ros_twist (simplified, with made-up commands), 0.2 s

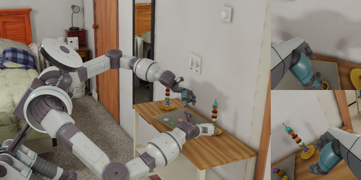R 941 -106 900, 14 85 -50, 99 -16 -1, 59, tips 22 19 153, 30 98 155, 6 98 154. L 949 197 921, 32 -39 -86, -67 -73 8, 33, tips 24 -21 141, 24 -93 138, 9 -54 93. Base. Camera 370 -1829 1787, 10 93 -34, 99 -10 0

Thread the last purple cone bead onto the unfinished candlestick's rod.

right_twist: {linear: {x: 0.000, y: 0.000, z: 0.000}, angular: {x: 0.00, y: 0.00, z: 0.00}}
right_gripper: {position: 0.059}
right_thumb: {thumb_x: 0.000, thumb_y: 0.000, thumb_z: 0.000}
right_index: {index_x: 0.000, index_y: 0.000, index_z: 0.000}
right_middle: {middle_x: 0.000, middle_y: 0.000, middle_z: 0.000}
left_twist: {linear: {x: -0.057, y: 0.172, z: -0.115}, angular: {x: -0.04, y: 0.06, z: -0.03}}
left_gripper: {position: 0.025}
left_thumb: {thumb_x: -0.003, thumb_y: -0.016, thumb_z: -0.005}
left_index: {index_x: -0.003, index_y: 0.006, index_z: -0.003}
left_middle: {middle_x: 0.000, middle_y: 0.000, middle_z: 0.000}
cmd_vel: {linear: {x: 0.000, y: 0.000}, angular: {z: 0.00}}
